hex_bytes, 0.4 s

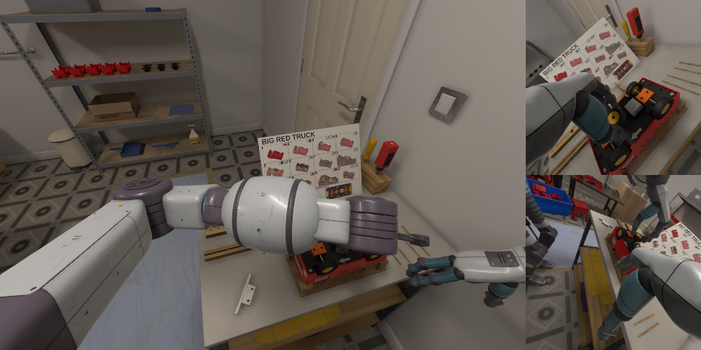R 458 546 202, 0 100 0, -93 0 36, 119, tips 18 -19 150, 31 140 150, 6 144 153. L 207 508 329, 1 100 3, -8 3 -100, 43, tips 22 -24 153, 34 -87 155, 9 -88 154. Base. Camera 663, 0 66 76, 100 0 0

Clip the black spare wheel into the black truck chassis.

8008008008008008000008008008008008008008008008007FE7FE833800800800C41800800800800800800800800800800800800
